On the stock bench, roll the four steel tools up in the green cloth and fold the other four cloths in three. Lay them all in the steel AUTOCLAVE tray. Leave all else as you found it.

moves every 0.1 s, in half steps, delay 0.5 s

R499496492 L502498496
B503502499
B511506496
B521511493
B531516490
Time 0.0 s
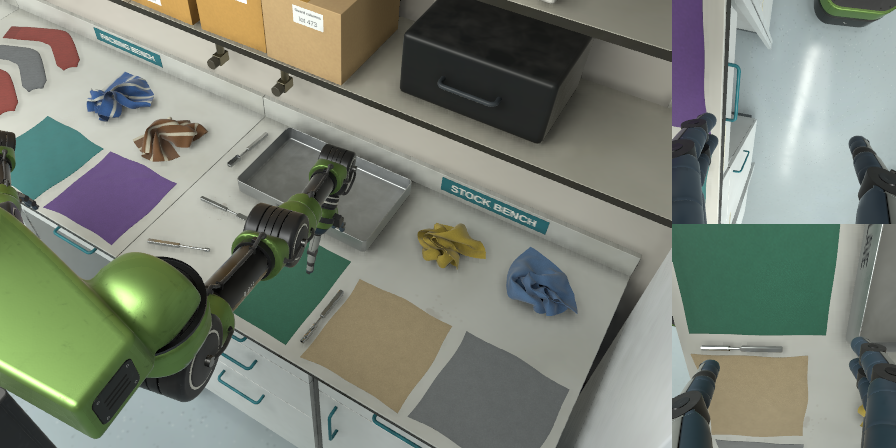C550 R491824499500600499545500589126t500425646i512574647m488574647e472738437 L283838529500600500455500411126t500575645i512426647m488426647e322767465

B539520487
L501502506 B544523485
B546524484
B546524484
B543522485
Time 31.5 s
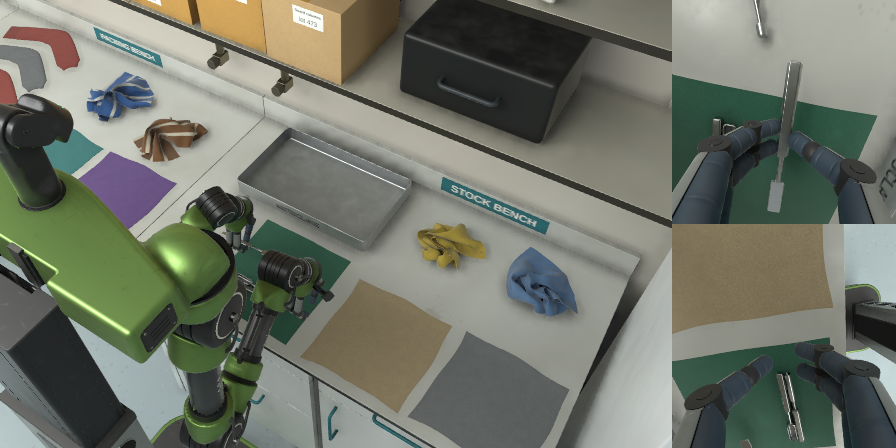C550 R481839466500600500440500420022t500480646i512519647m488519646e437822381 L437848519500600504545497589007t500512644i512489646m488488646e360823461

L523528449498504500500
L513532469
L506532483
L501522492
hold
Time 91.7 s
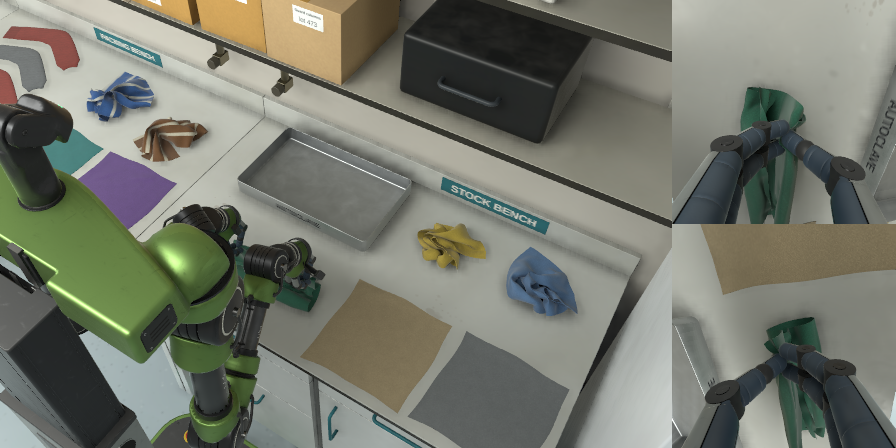C550 R478836483513597521445524420000t500494646i512504647m488504648e440822383 L433842512511598519552478582000t500506645i512497646m488495647e346823453

hold
hold
hold
hold
hold
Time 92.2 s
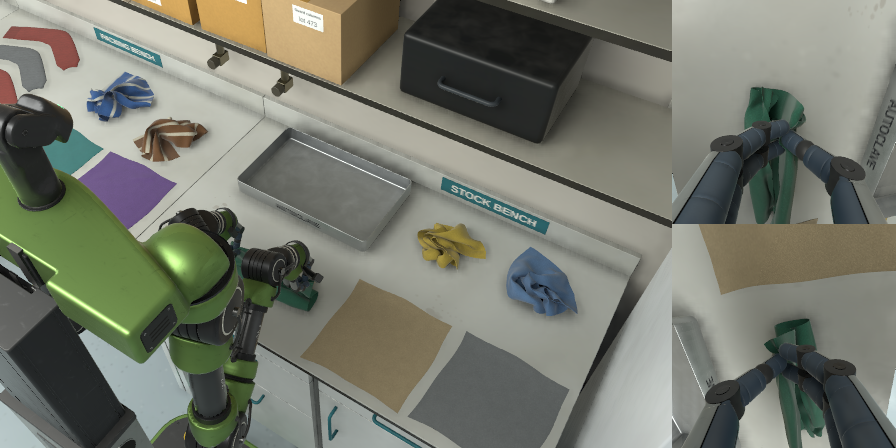C550 R478836482513597522446525420000t500494646i512504647m488504648e439822380 L432841511512597520552477582000t500506645i512497646m488495647e343823452

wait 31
R493502491502500498500 L495500492504500498500
R488506483504498496500 L491502487506500497500
R483510474506498495500 L486504481508500495500
R481512472508498495500 L484506478507500493500
R481514470508500495500 L483508476509500493500
R481516470507500493500 L483510476509500493500
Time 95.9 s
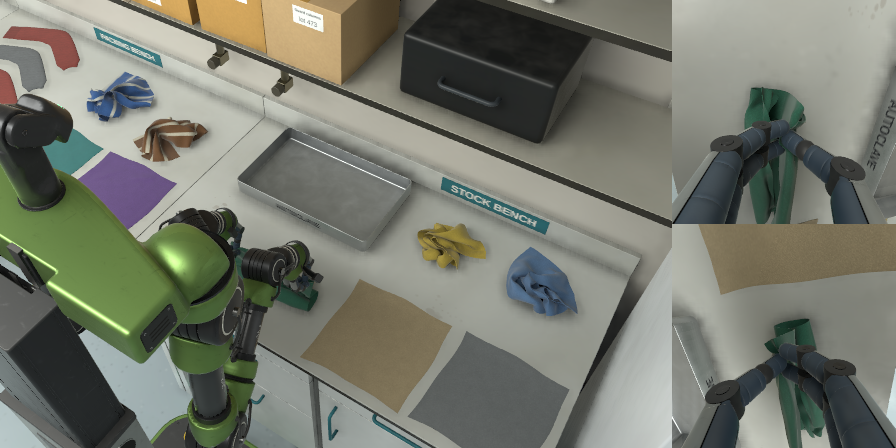C550 R478836482513597522446525420000t500494646i512504647m488504648e439822380 L432841511512597520552477582000t500506645i512497646m488495647e343823452

R481518472507500493500 L484512478509500493500
R483522472507498493500 L484514478509500493500
R483524474508498495500 L486516479509500493500
R483524474508496495500 L486518479508500495500
R483526476 L486520481508500495500
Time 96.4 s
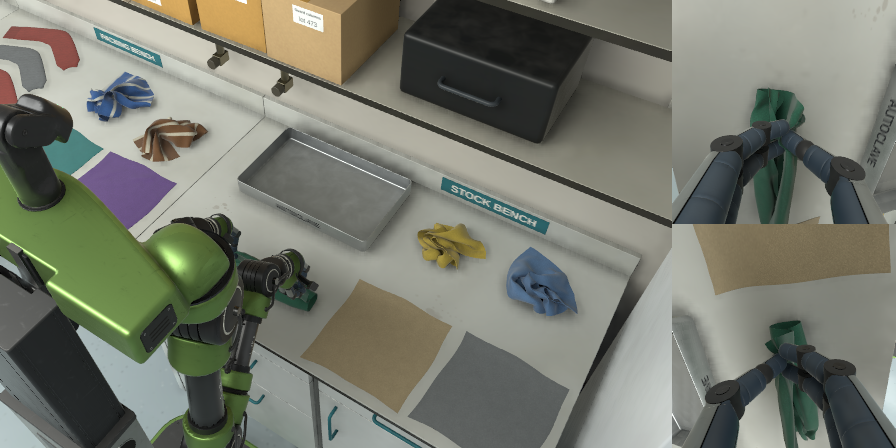C550 R475838477516595525447530421000t500494646i512504647m488504648e437819369 L430843507515596525551471581000t500506645i512497646m488495647e335822450

R486528477506498495500 L486522481
R488530479506498495500 L488522483506500495500
R488530481506498495500 L488522485506500495500
R488532481506498495500 L490522485506500497500
R488532483 L491524487506500497500
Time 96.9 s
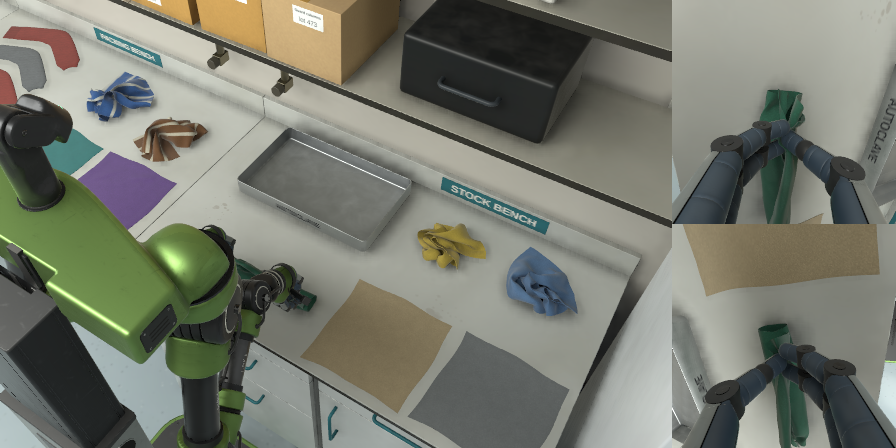C550 R472842472519594530449535422000t500494646i512504647m488504648e437816359 L427845504519593530550464579000t500506645i512497646m488495647e328821449

R488532483504500498500 L493526487
R490532485 L493526489
R493532487504500498500 L493524491502500498500
R493528491 L493520493
R495520492 L496514496
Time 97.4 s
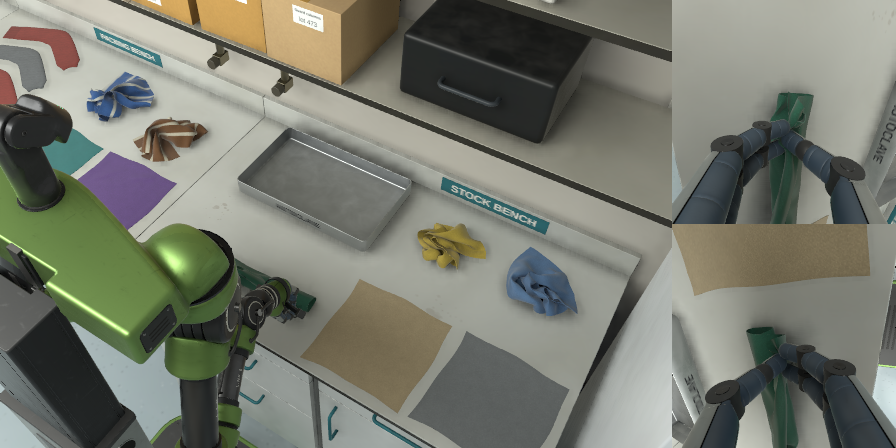C550 R470848468522592533451540422000t500494646i512504647m488504648e438812351 L425850501522592534549460578000t500506645i512497646m488495647e322819449

hold
hold
hold
hold
hold
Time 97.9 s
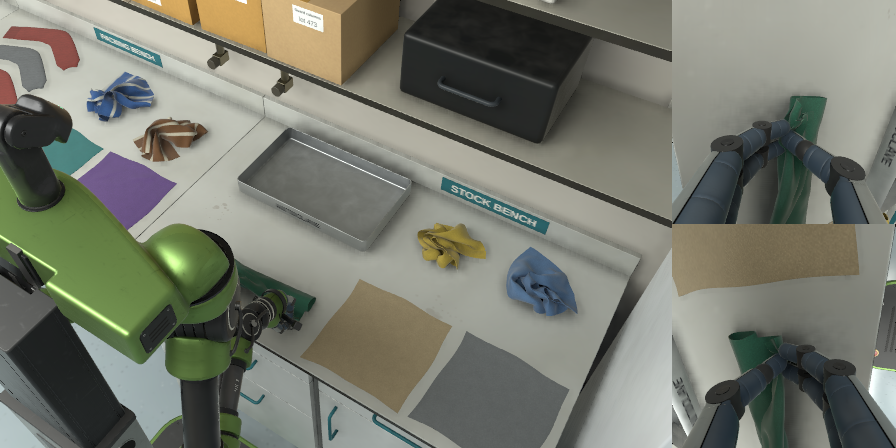C550 R468854466523591536452542423000t500494646i512504647m488504648e440809347 L424854499523591536548458577000t500506645i512497646m488495647e318818450

hold
R500500502
hold
hold
hold
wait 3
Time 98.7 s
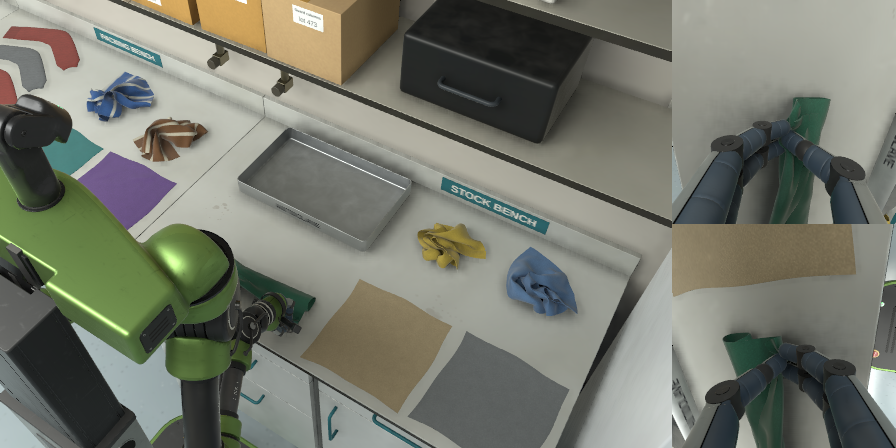C550 R468855465523590536452543423000t500494646i512504647m488504648e440809346 L424855498523591536548458577000t500506645i512497646m488495647e318817450

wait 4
R498500498500500502500 L498500496t500484492
R498500496t500505497i500497498m500497497 L498502496500500502500t500491495i500505497m500508496
R497502494498502502500t500494499i500508499m500507499 L495502494t500504498i500493499m500495498
R497502494496500504500t500487499i500514499m500514499 L495502492496500504500t500513500i500485500m500487499
R495502494494500505500t500485500i500515500m500515500 L495502492494500505500t500514501i500484501m500485500
R495502494492500505500t500490500m500510500 L495502490
R495502494i500505500 L495502490494500503500i500495501m500495501
R495502492492500505500 L493502491494500503500t500501500m500499500
R493502491 L493502489492500505500
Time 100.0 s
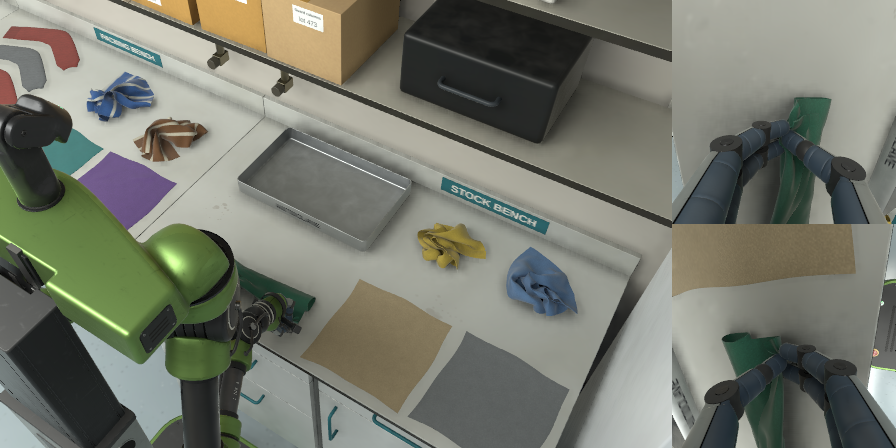C550 R467856465522591536452542423000t500494645i512505647m488505647e440809346 L424856498522591536548458577000t500507644i512496646m488494647e318817450

R493500489492500505500 L491500487492500505500
R491498487 L488498483492500505500
R490494485492500505500 L488496481492500505500
R490490483492500505500 L486490479494500505500
R490484483492500505500 L486484479494500505500
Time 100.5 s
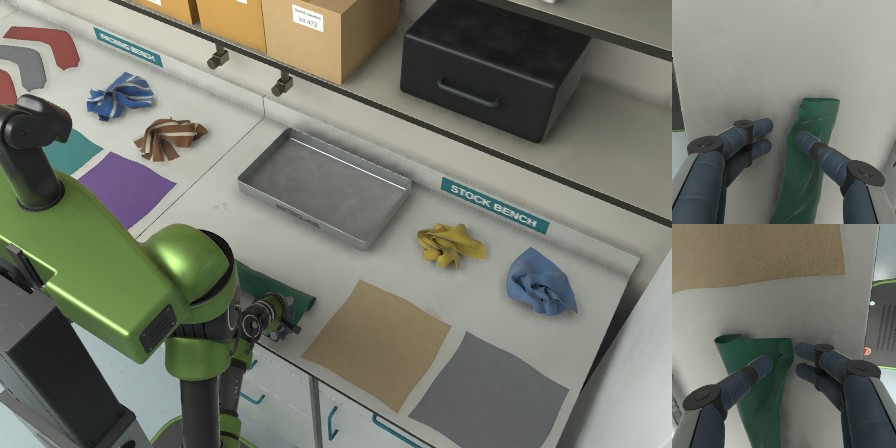C550 R467856464520593532450538422022t500480645i512519646m488519647e440809346 L423856496520592533549462578023t500520645i512481647m488481647e318817450

R491476487494500505500 L488476483494500505500
R493468491494500503500 L491470487492500505500
R495464494494500503500 L495462492492500505500
R498462498494500503500 L497462494
R498470498494500503500 L500470498496500502500
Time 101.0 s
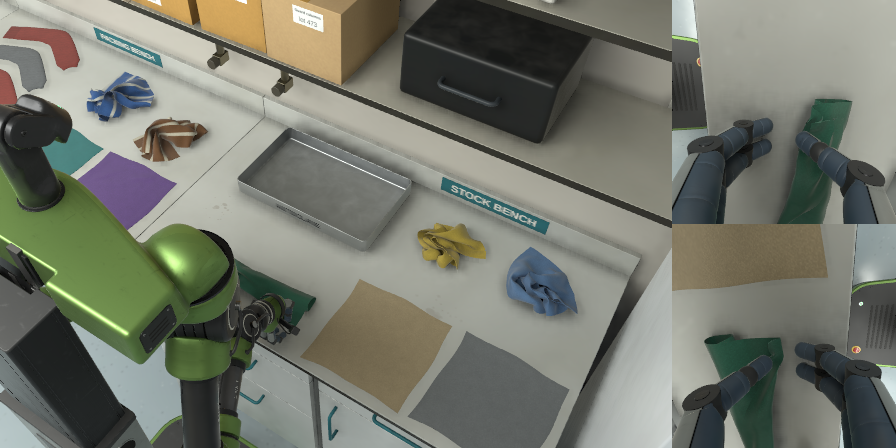C550 R465856461517595528449533420022t500480645i512519646m488519647e440809346 L420856493517594528550467580022t500520645i512481647m488481647e317817451

R500482500496500502500
L500492500498500500500
hold
hold
hold
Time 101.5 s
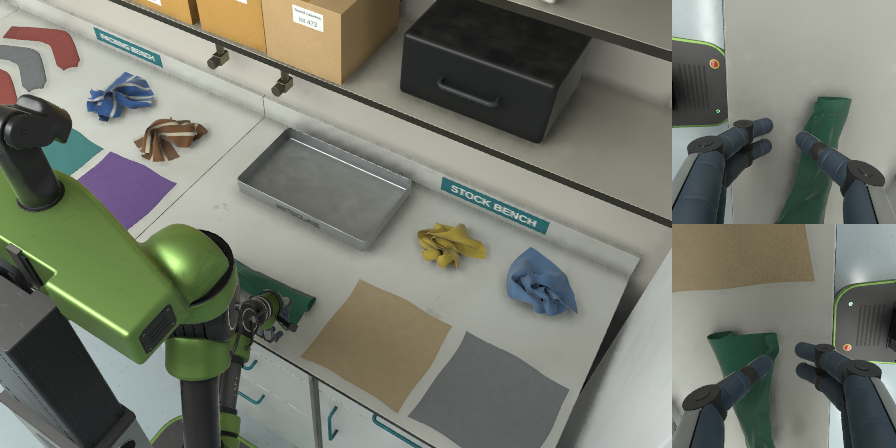C550 R464850459515596524449528419022t500480645i512519646m488519647e440809346 L419850491515596524551472581022t500520645i512481647m488481647e318818451

R503498508496500502500t500503500i500496500m500496500 L507496507496500502500t500496500i500505500m500504500
R506494516492500505500t500504500m500495500 L514490515492500505500i500506500m500505500
R509492527489500507500t500504500i500495500m500495500 L525486526489500507500t500496500i500506500m500505500
R512490535485500510500t500504500i500495500m500495500 L531484531485500510500t500496500i500506500m500505500
R516492543481500512500t500504500i500495500m500495500 L536486537483500510500t500496500i500506500m500505500
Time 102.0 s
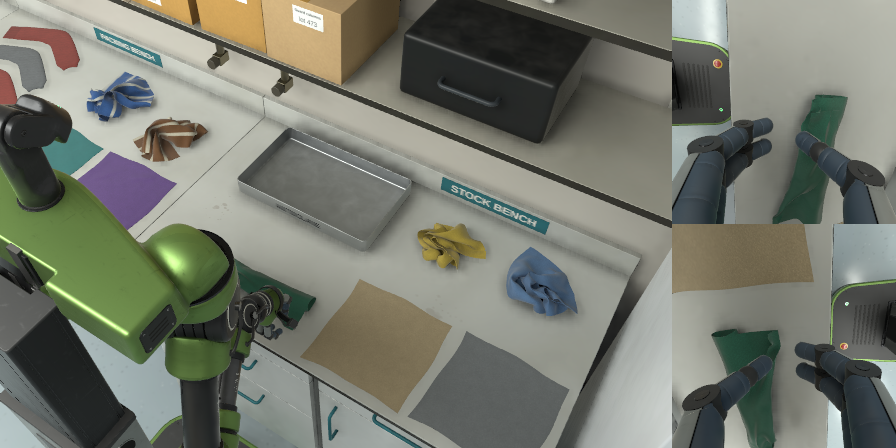C550 R464848459514597522448526418022t500480645i512519646m488519647e440810347 L419848490514596523551473581022t500520645i512481647m488481647e319818451

R519496544479500512500t500504500i500495500m500495500 L538488540481500512500t500496500i500506500m500505500
R519504544479500512500t500504500i500495500m500495500 L541492542481500512500t500495500i500506499m500505500
R516512541483500510500t500504500i500495500m500495500 L540496540483500510500t500495500i500505499m500505500
R513522533485500510500t500504500i500495500m500495500 L540504538485500510500t500495500i500504500m500505500
R511528525489500507500t500504500i500495500 L536510535487500507500t500495500m500504500
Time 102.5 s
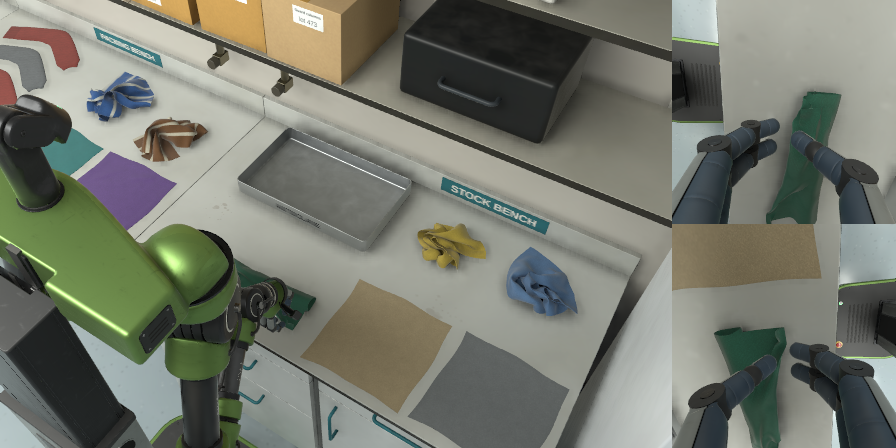C550 R465847463510598516447519417012t500485645i512513646m488513647e438814355 L422846494510598517552481583010t500515645i512488647m488487647e326820450

R508530517490500505500t500504500i500497500 L531514529491500507500t500498499i500502499m500502499
R505528512494500505500t500501500 L524514522492500505500t500493497i500506497m500506497
Rt500504498i500497498m500496498 L515510512t500488494i500510495m500511495
Rt500507497i500494497m500493497 Lt500488494i500510496
R498502500t500507497i500493497m500493497 L502502502t500496498i500504499m500504499
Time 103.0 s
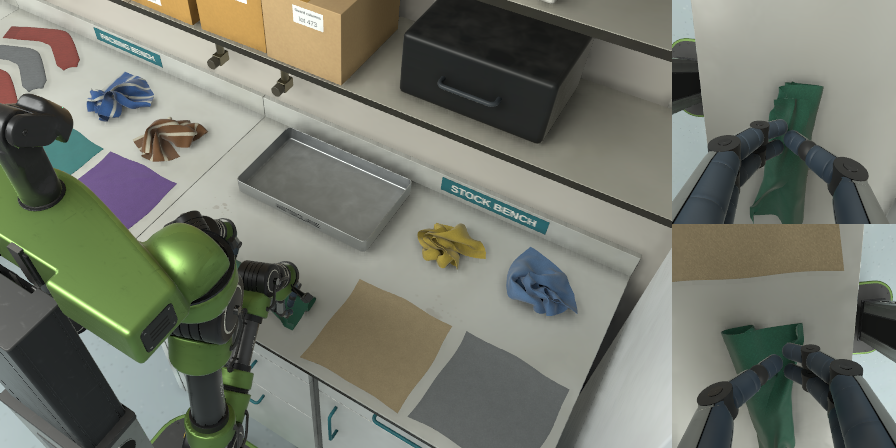C550 R468849471502600504446504416000t500491645i512506647m488506647e438820373 L430846502503600505553495585000t500508645i512495647m488494647e344823453

Rt500504499i500496499m500496499 Lt500500501i500501500m500500501
Rt500501500i500499500m500499500 Lt500499500
Rt500501500 Lt500499500m500501500
Li500501499
hold
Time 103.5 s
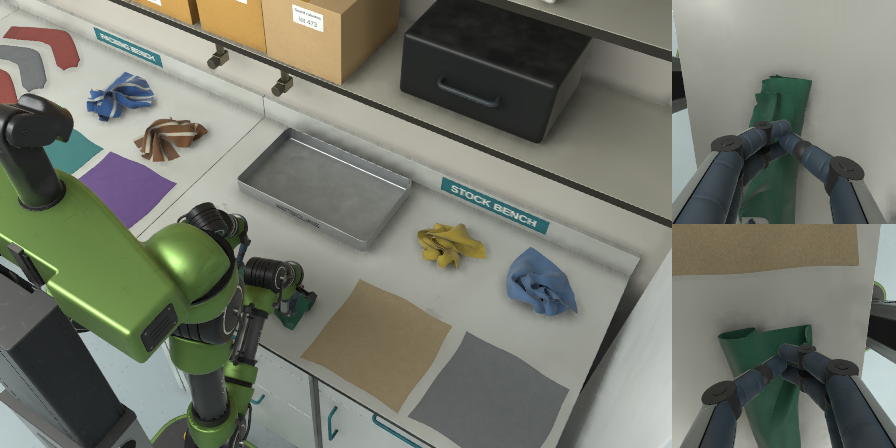C550 R469853473500600500446500416000t500495644i512503646m488503646e439822378 L434848505500600500553500585000t500504644i512498646m488498645e352823456

R500502498 L498500498
R500508498500498498500 L498504496
R500512498 L498508496498500500500
R498514498 L498512496
R498514498 L498512498
R498516498 L498512498
R498516498 L498512498
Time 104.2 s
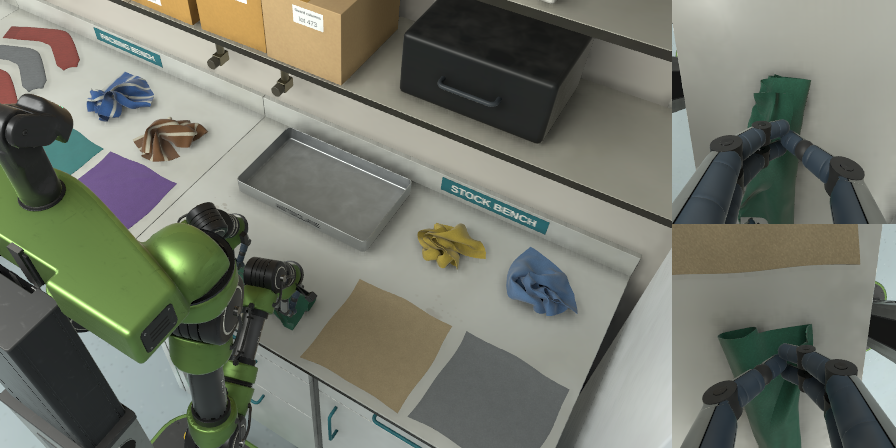C550 R469853473500600500446500416000t500494645i512503646m488503646e439822378 L434848506500600500553500585000t500505645i512497646m488497647e352823456

R498516498 L498512498
R498512498 L498512498
R500508498 L500510498
L500510498
L500512498
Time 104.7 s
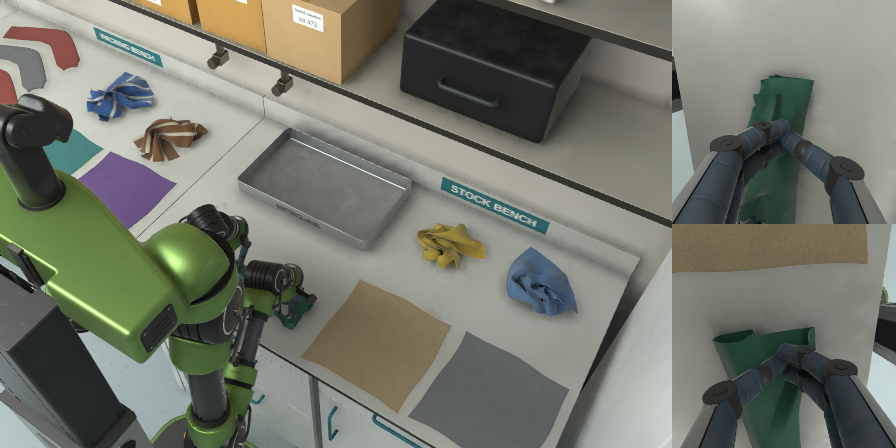C550 R469856473501600500447500415000t500494645i512503646m488503646e439821377 L434850505500600499553501585000t500505645i512497646m488497647e352823456

L498512498t500497498i500504499m500503498
L498512498t500491496i500508497m500507497
Lt500486492i500513494m500511494
L498498498
hold
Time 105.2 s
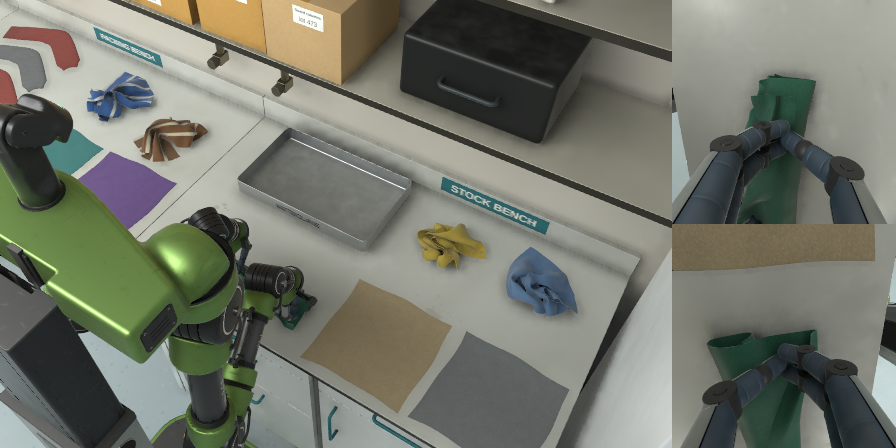C550 R469859473501600500447500415000t500494645i512503646m488503646e439821377 L434853505500600499553501585000t500505645i512497646m488497647e351824456

hold
L500498500t500488494
hold
hold
hold
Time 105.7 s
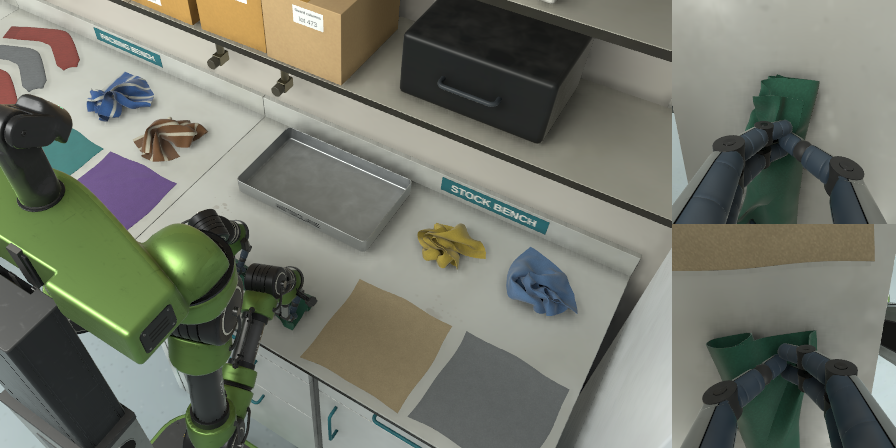C550 R469859473501600500447500415000t500494645i512503646m488503646e439821377 L434854505500600499553501585000t500503643i512499645m488499645e350824456

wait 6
L498500498
R498500496 L496500496502502500500
R495500492 L493500493
R493500489 L491500489
R491500487 L491502487
R490500485 L490504485
R490500485 L490506485
